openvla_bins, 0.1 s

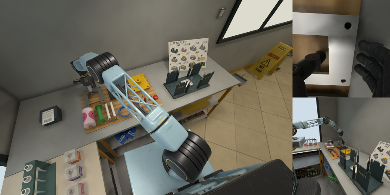R -493 -70 1116, 0 60 80, -39 -73 56, 66, tips 0 -45 176, 30 44 178, 0 44 178, -30 43 178. Base. Head -19 53. Camera 888, 0 -60 -80

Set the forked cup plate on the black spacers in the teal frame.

128 128 128 128 128 128 108 128 129 128 128 127 128 128 127 128 128 126 128 128 128 128 128 128
